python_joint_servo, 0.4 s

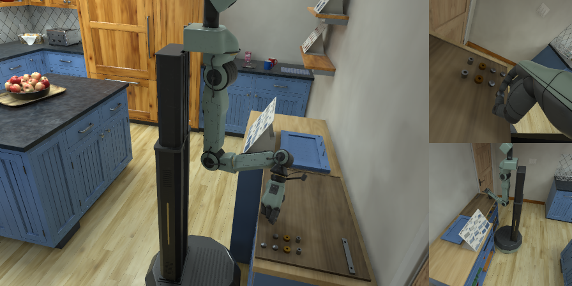R joints 20 -6 121 -40 -107 79, 366 -238 52, 7 -4 -100, -38 -92 1, 6, tips 23 38 128, 24 72 130, 8 53 76, -13 51 68. Torso joints 728. Base. Camera 179 -1194 912, -8 87 -48, 99 12 6
arm.servo_j([0.347, -0.112, 2.106, -0.693, -1.870, 1.384])
arm.gripper.move(0.006)
arm.move_thumb(0.023, 0.038, 0.128)
arm.move_index(0.024, 0.072, 0.130)
arm.move_middle(0.008, 0.053, 0.076)
arm.move_ring(-0.013, 0.051, 0.068)
torso.move(0.728)
base.move(0.000, 0.000, 0.000)

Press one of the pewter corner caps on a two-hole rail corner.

arm.servo_j([0.192, -0.136, 2.144, -0.660, -1.805, 1.265])
arm.gripper.move(0.000)
arm.move_thumb(0.024, 0.048, 0.124)
arm.move_index(0.026, 0.061, 0.125)
arm.move_middle(0.008, 0.054, 0.076)
